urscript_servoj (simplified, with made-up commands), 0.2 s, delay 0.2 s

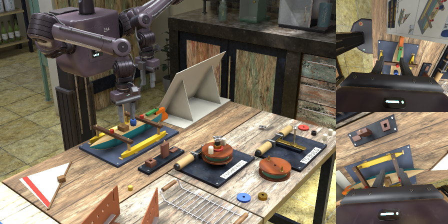R joints 125 37 -129 106 -67 21 -11, 478 -195 973, 0 0 -100, -26 -97 0, 40. L joints 126 26 -110 125 -69 24 98, 359 65 1012, 0 0 -100, 100 0 0, 43. Torso joints 718. Base. Camera 1568 -1225 1677, -59 69 -42, 77 64 -3
right: servoj([2.1777, 0.6542, -2.2486, 1.8586, -1.1695, 0.3696, -0.1948])
right: rq_move(163)
left: servoj([2.1981, 0.4495, -1.9168, 2.1792, -1.2005, 0.4186, 1.7117])
left: rq_move(154)
set_torso([0.718])
set_base([0.000, 0.000, 0.0000])

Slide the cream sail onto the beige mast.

right: servoj([2.1766, 0.6540, -2.2495, 1.8560, -1.1687, 0.3703, -0.1969])
left: servoj([2.1977, 0.4471, -1.9176, 2.1764, -1.2007, 0.4189, 1.7105])
set_base([-0.016, -0.078, 0.0912])
